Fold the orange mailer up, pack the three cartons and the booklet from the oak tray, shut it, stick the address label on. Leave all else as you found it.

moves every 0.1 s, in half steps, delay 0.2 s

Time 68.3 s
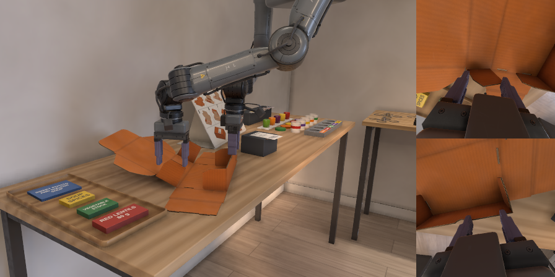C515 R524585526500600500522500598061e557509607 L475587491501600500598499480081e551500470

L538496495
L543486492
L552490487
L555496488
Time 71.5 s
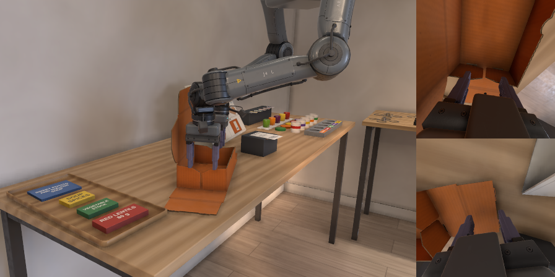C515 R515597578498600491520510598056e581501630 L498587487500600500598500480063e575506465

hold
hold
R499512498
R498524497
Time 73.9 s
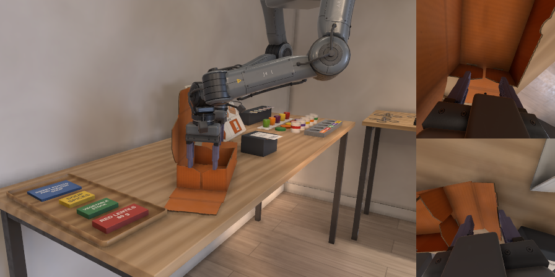C515 R512588566498600492519508598056e579503625 L498587487500600500598500480063e575506464

R499492478
hold
hold
hold
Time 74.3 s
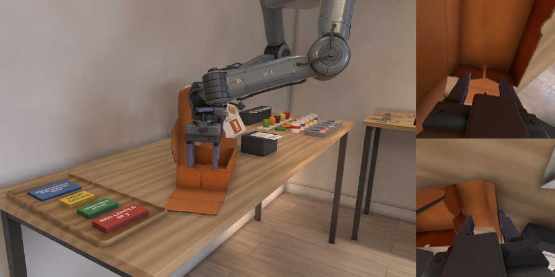C515 R512587562498600491519509598056e577504624 L498587487500600500598500480063e575506465

L503500500500500500500
hold
L500504500
R499500498
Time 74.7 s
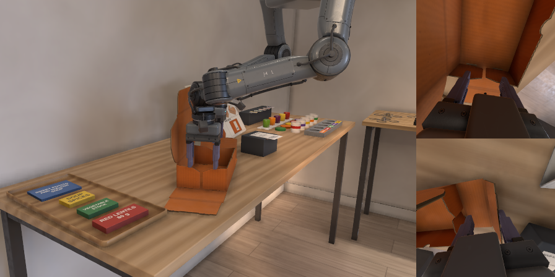C515 R512587562498600491519509598056e578504624 L498586487499600500598501480065e575506465

L500500500
hold
hold
hold
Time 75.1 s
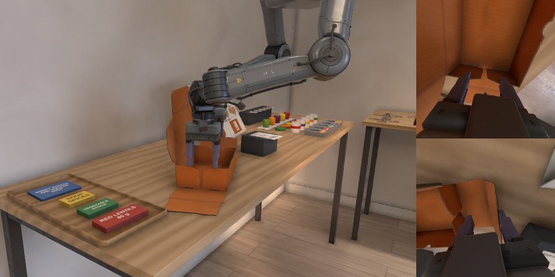C515 R512586562498600491519509598056e578504623 L497586487499600500598501480065e575506465

hold
L500500500
hold
hold
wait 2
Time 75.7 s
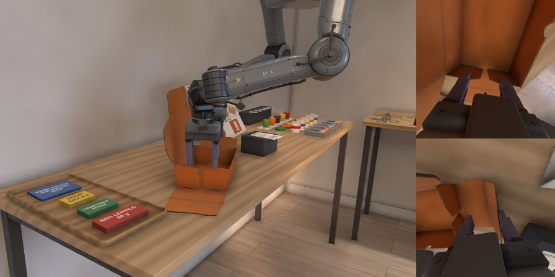C515 R512586562498600491519509598056e577504623 L497585487499600500598501480065e575506465

R509494537502500499500 L508516497500500500503
R519490575504502499500 L511528495
R524502596506502498500 L515528497500498497500
R522516600509500499500
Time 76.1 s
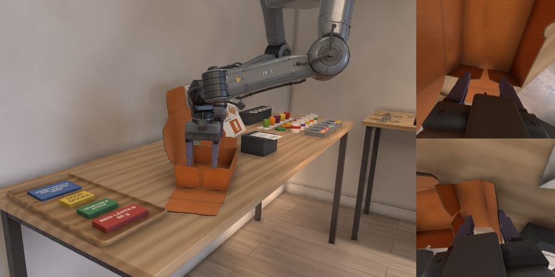C515 R513585568498600492519508598056e582502626 L497586486498600500598502480063e575506464

R522528593509500499500 L517528500
R518536578509500499500
R513540550
R508538521
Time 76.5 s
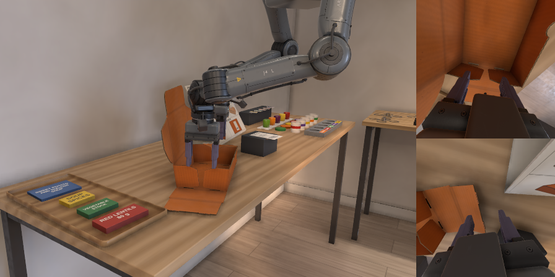C515 R517590588499600498520502598056e587498633 L497586486498600500598502481066e575506464

R504532502
R501522494502500499500
R500510486
R501500480
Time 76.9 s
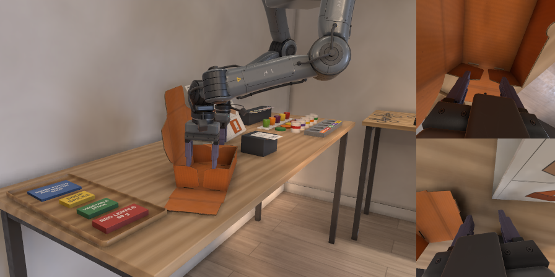C515 R517597592499600499520501598056e584499634 L497586486498600500598502481066e575506464

R501490480
R499482478
R499480474
R497480468
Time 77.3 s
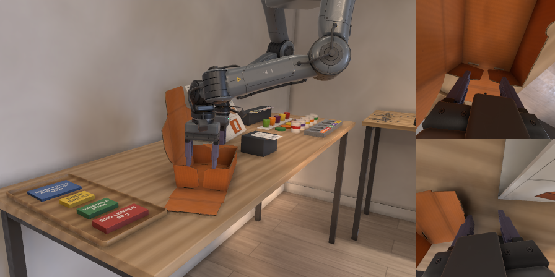C515 R517596588500600500520500598055e583500632 L497586486498600500598502481066e575506464

R498484462497500500500
R496490456494500502500
R496494453494500502500
R496492456491500501500
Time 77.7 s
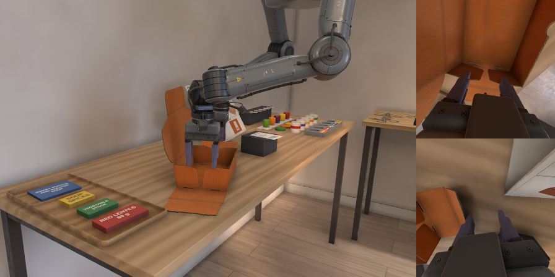C515 R515592581500600498519502598055e583501630 L497586486498600499598502481066e575506464

R494488457490500503500e499506481
R495482462488500501500e504504482
R496476463487500502500e513502476
R497476461485500503500
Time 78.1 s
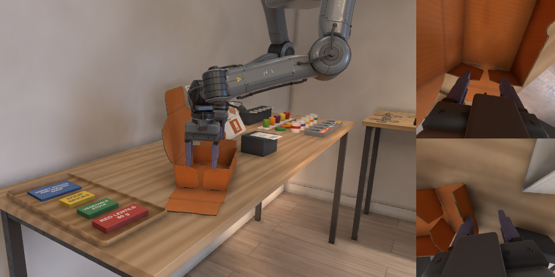C515 R513589571498600490519510598055e582502625 L497586486498600499598502481066e575506464

R495480455485500503500
R494484450487500502500
R492490444
R491498443
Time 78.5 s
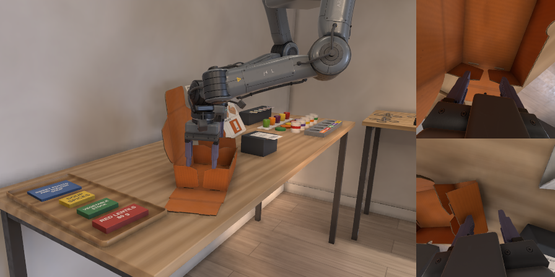C515 R511584561496598480519520596055e585503619 L497586486498600499598502481066e575506464

R492504440
R492508440
R490510438
R490510441
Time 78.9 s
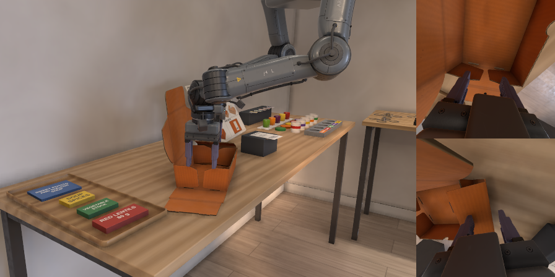C515 R509584549496598479519521596055e577506615 L497586486498600499598502481066e575506464

R496508463
hold
hold
R505502504500500500500
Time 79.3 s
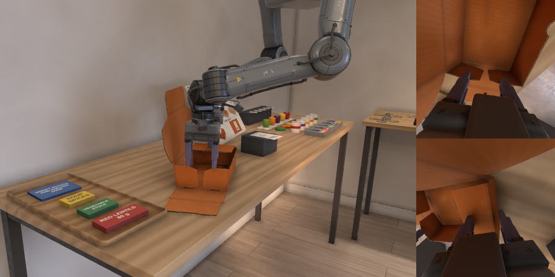C515 R507586539496598479519521596056e572507611 L497586486498600499598502481066e575506464

hold
hold
L517510503502500496516
L517492503
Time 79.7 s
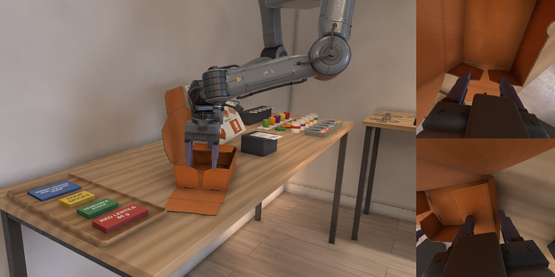C515 R507586539496598479519521596056e572507611 L497586486498600499598502481066e575506464

L512482504
L501476502
L494484502
L492496503
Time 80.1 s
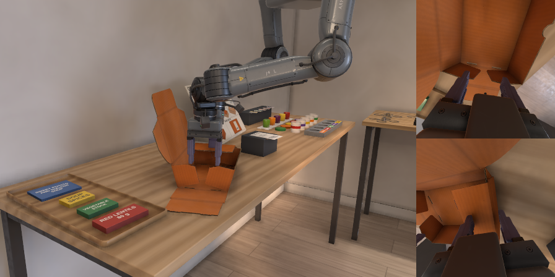C515 R508586539496598479519521596056e572507612 L499582487500600500598500481082e576507468

L492510503499502498500
L497520502
L500524500500500500500
L502522499501500502490
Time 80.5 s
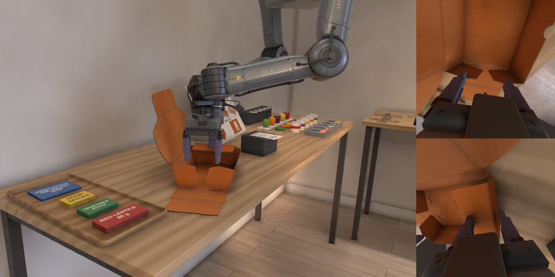C515 R508586539496598479519521596056e572507611 L497583487501600500598499480082e574507467

L503520498
L504522502500500497481
L505524504500500497500
L504520502502500499492
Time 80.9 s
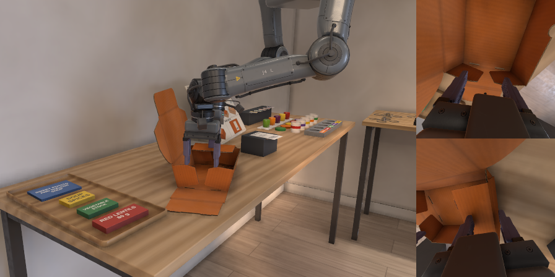C515 R507586539496598479519521596056e572507611 L497585487499600500598501480062e574506465

L505522504
L504520502
L505522504
L505524504
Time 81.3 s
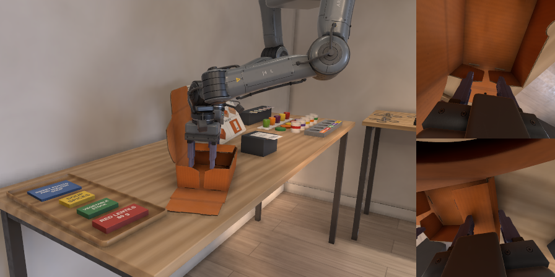C515 R507586539496598479519521596056e572507611 L497586487499600500598501481052e574506464

hold
hold
L505526504
L505528504502500496495
hold
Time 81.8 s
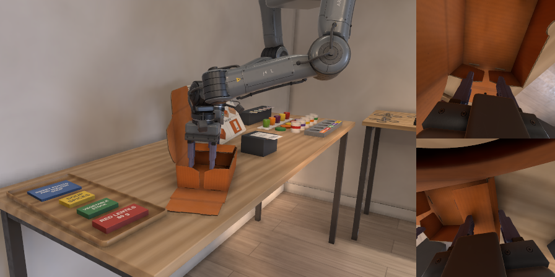C515 R507586539496598479519521596056e572507611 L497586487498600499598502481051e574506463

L506530505502500496490
hold
hold
hold
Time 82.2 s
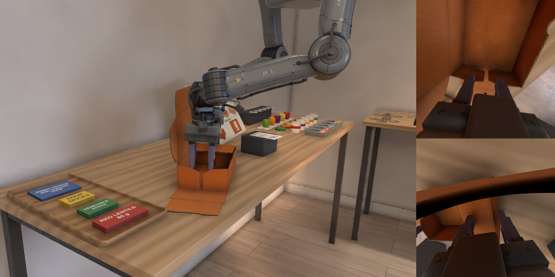C515 R507586539496598479519521596056e572507611 L497587486498600499598502481039e574506463

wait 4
R503502500
R504502499503500500500
R502510496509500506500
R498520497518502512500
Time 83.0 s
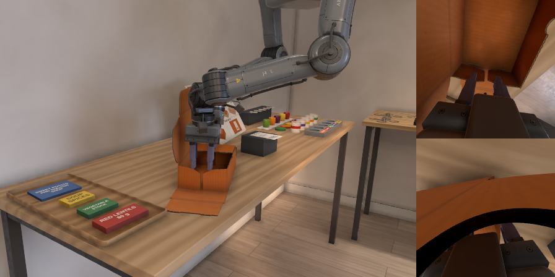C515 R508586539496598480519521596056e571507612 L497587486498600499598502481039e574506463

R493526500524502517500
R491528504527502520500
R489532505525504524500
R490530507520504528500
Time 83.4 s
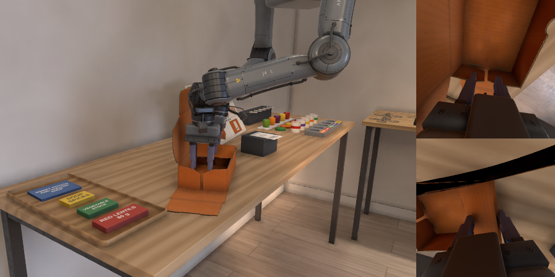C515 R507591538484599496518507598056e555508617 L497587486498600499598501481040e574506463

R492528506515502531500
R491526504509500530488
R493518510508500529500
R496510518507500524475
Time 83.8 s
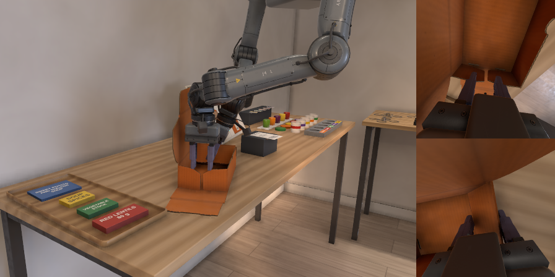C515 R504597539460591508520500598056e539507613 L497587486498600499598501481040e574506463

R498506521508500514500
R501504522507502503460
R504502519504502499468
R504502517
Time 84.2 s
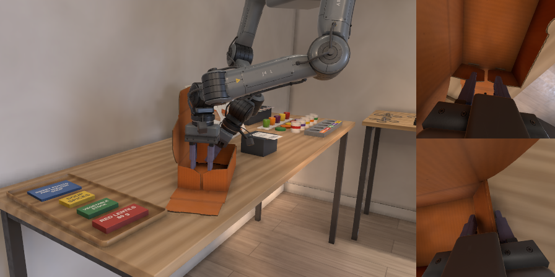C515 R504598542452587512520498598032e535506610 L497587486499600499598501481040e574506463

R504502512504500499500
R504502512
R504504512
R504508512
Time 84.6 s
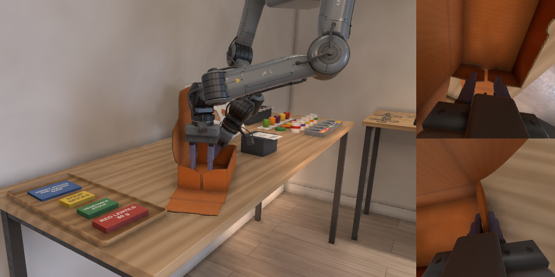C515 R504598544452587511520498598016e535506612 L497587486499600499598501481040e574506463

R503512510504502499493
R503516510
R501518509
R503522508
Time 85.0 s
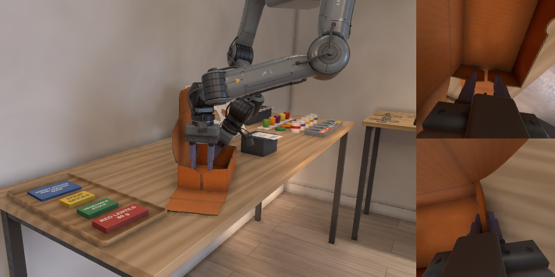C515 R504599544452587511520499598015e536506612 L497587486499600499598501481040e574506463

R503526508506500498504
R501528509e501504484
R501528509
hold
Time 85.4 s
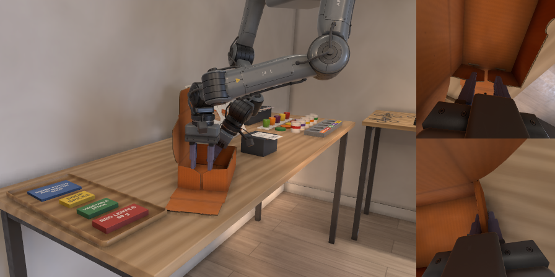C515 R504600544453588511520499598015e536506612 L497587486499600499598501481040e574505463

R500526507
hold
R499524508
hold
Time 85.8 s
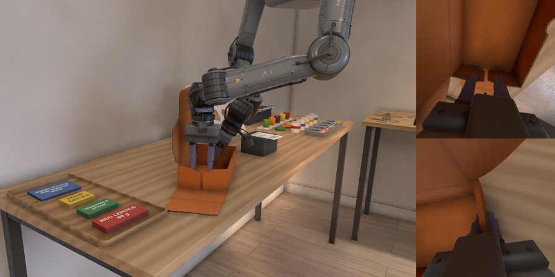C515 R505601544454588511520498598015e537507612 L497587486499600499598501481040e574506463

hold
hold
hold
R499526508
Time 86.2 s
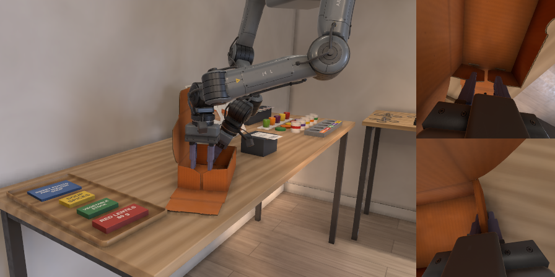C515 R505601544455588511520498598015e537507612 L497587486499600499598501481040e574506463

R499528508
R497528507
R497530507
hold
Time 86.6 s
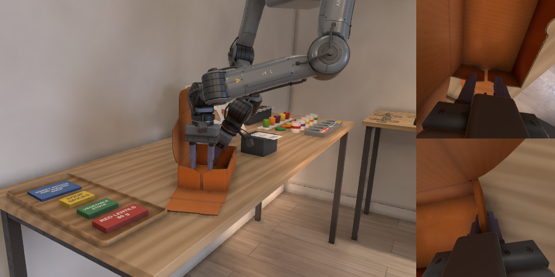C515 R505601544455589511520498598015e537507612 L497587486499600499598501481040e574506463

hold
R497528507506500508500
hold
hold
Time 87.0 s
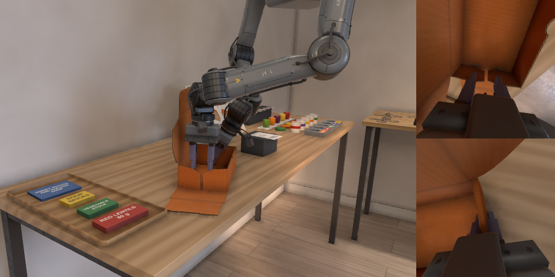C515 R505601544455589511521498598015e537507612 L497587486499600499598501481040e574506463

R497516507506500508490
R499502508
R497492507
R497486507
hold
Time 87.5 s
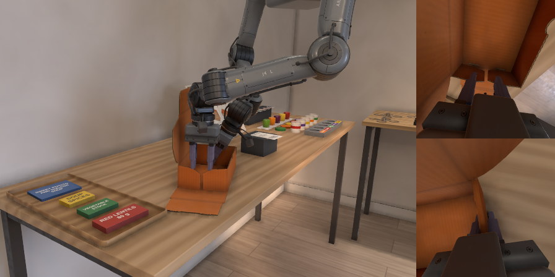C515 R505600544454588512521498598014e536507613 L497587486498600499598501481040e574506463

R499498508503500505500
hold
hold
R499508508 L507522510
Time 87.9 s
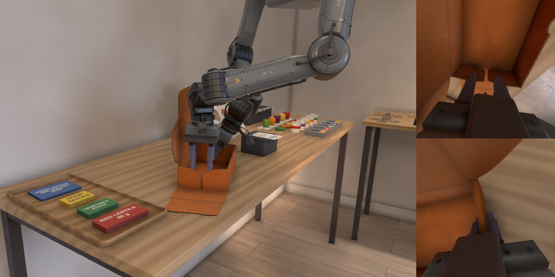C515 R505599544455588512520497598013e536506612 L497587486498600499598501481040e574506463

R499516508
R499520508
R499520508
R500524507
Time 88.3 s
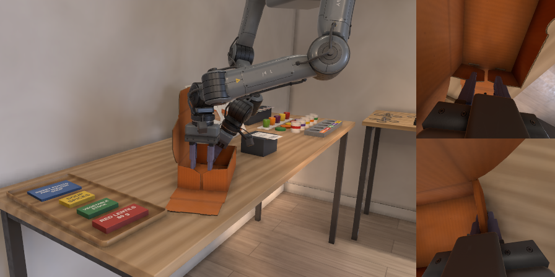C515 R505601544454588510520499598013e537507613 L497587486498600499598501481040e574506463

R500532507
R499534508
R499536508
hold
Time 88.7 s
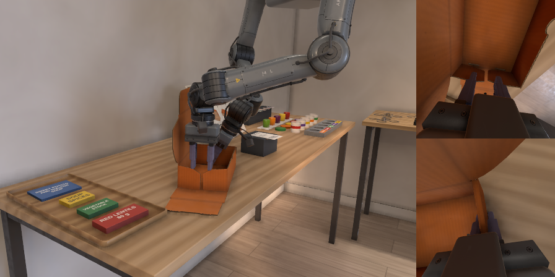C515 R505601544454588510520499598013e537507612 L497587486498600499598501481040e574505463

R503500500500500500500 L503500500500500500500
hold
hold
R498500497
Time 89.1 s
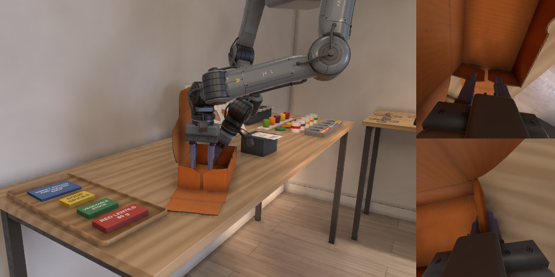C515 R505601544455589510520499598013e537507613 L497587486498600498598502481041e574506463

hold
hold
hold
hold
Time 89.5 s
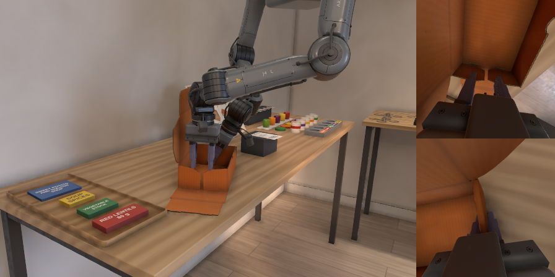C515 R505601544455589510520499598013e538507613 L497587486498600499598501481041e574506463

hold
hold
R497498502505500504505 L500510500503500500500
R495496503510502507500 L500516500504500502500
R495498506 L501522502504500502500
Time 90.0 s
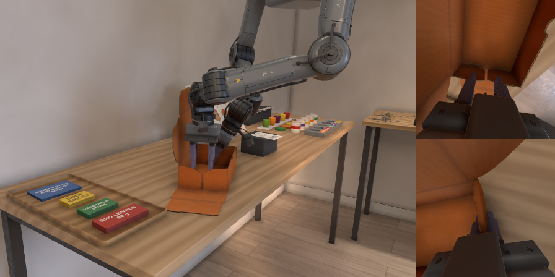C515 R505600544455589510520499598013e537507613 L497587486498600499598502481041e574506463

L501526502
R496508505
R496514505 L501526504
R496516505
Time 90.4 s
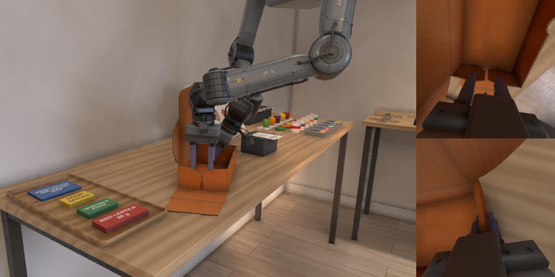C515 R505600544454588511519497598013e537507612 L497587486498600500598502481041e574505463

R496516505
R496522505 L502526503
R496526505509502506508
hold
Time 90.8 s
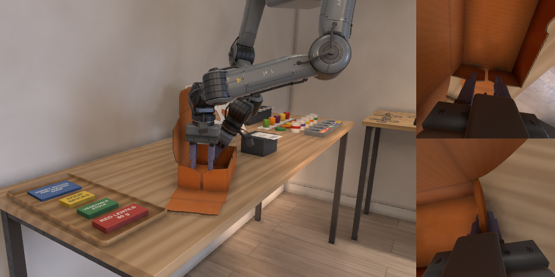C515 R505601544454588510519498598014e537507612 L497587486498600500598502481041e575505462

R496526505
hold
hold
R496526505
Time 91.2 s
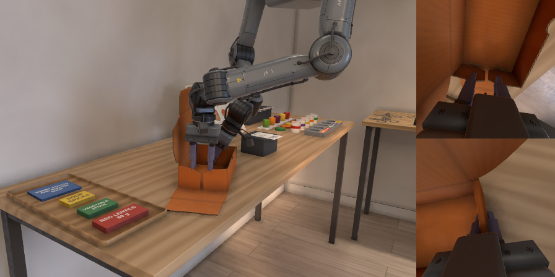C515 R505601544455588511519498598015e538507612 L497587486497600500598503481040e575505462

hold
R495528503
R493530505
hold
hold
